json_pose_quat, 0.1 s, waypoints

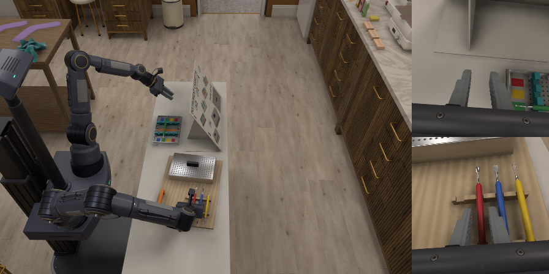R 606 -121 31, 9 72 -68, 99 -13 0, 22. L 461 516 107, 71 -1 -71, -1 -100 0, 25. Base. Camera 688 -910 1306, -2 68 -73, 100 1 -1
{"right": {"position": [0.606, -0.121, 0.031], "rotation": [0.264, -0.689, -0.606, -0.298], "gripper": 0.022}, "left": {"position": [0.461, 0.516, 0.107], "rotation": [0.001, 0.924, -0.007, 0.383], "gripper": 0.025}, "base": [0.000, 0.000, 0.000]}

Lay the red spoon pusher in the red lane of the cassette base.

{"right": {"position": [0.606, -0.123, 0.032], "gripper": 0.000}, "left": {"position": [0.461, 0.517, 0.107], "rotation": [0.004, 0.925, -0.009, 0.380]}}
